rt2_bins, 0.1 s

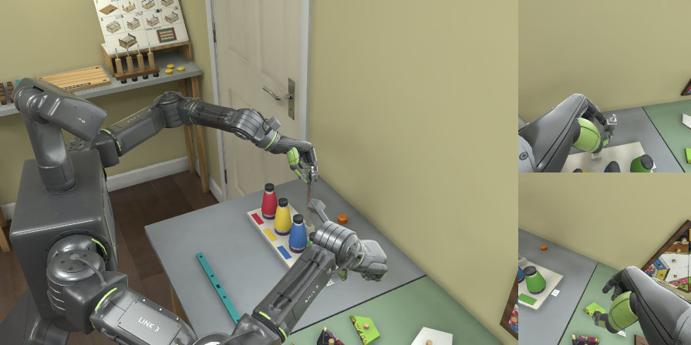R 595 -236 194, -4 31 -95, 99 13 1, 23, tips 15 20 124, 15 73 125, 7 43 74, -10 40 66, -22 39 59. L 613 78 233, 22 -54 -81, -95 -31 -6, 0, tips 14 -36 124, 16 -55 125, 7 -45 63, -10 -43 56, -22 -41 51. Base. Camera 196 -945 978, 22 81 -55, 96 -28 -3

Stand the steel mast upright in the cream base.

0 128 128 128 128 128 128 192 128 128 128 128 128 128 128 128 128 128 128 128 128 128 128 129 133 128 121 130 131 255 128 128 128 128 128 128 128 128 128 128 128 128 128 128 128 128 128 128
